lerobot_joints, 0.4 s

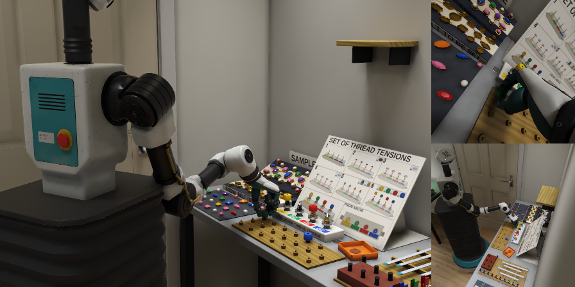R joints 27 -9 74 -29 -69 35, 585 -208 36, 0 0 -100, 87 -50 0, 19, tips 15 30 125, 24 63 125, 6 64 126, -10 41 59, -21 40 53. Torso joints 422. Base. Camera -954 -916 617, 85 49 -20, 50 -87 -1
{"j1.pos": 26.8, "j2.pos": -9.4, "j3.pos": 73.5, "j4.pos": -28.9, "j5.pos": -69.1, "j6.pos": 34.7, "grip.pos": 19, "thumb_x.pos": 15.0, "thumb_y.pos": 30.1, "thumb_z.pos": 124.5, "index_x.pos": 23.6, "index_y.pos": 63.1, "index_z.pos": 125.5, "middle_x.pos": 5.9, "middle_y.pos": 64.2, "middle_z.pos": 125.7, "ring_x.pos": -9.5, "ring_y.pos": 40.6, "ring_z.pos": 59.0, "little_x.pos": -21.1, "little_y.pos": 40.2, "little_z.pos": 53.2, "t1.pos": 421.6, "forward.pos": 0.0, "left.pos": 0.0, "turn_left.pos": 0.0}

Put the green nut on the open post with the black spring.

{"j1.pos": 29.2, "j2.pos": -7.3, "j3.pos": 80.0, "j4.pos": -23.2, "j5.pos": -75.7, "j6.pos": 26.6, "grip.pos": 4, "thumb_x.pos": 15.7, "thumb_y.pos": 37.9, "thumb_z.pos": 122.4, "index_x.pos": 22.9, "index_y.pos": 59.2, "index_z.pos": 124.5, "middle_x.pos": 5.6, "middle_y.pos": 59.4, "middle_z.pos": 123.6, "ring_x.pos": -10.5, "ring_y.pos": 41.4, "ring_z.pos": 58.3, "little_x.pos": -20.9, "little_y.pos": 40.6, "little_z.pos": 52.7, "t1.pos": 421.6, "forward.pos": 0.1, "left.pos": 0.0, "turn_left.pos": 0.0}
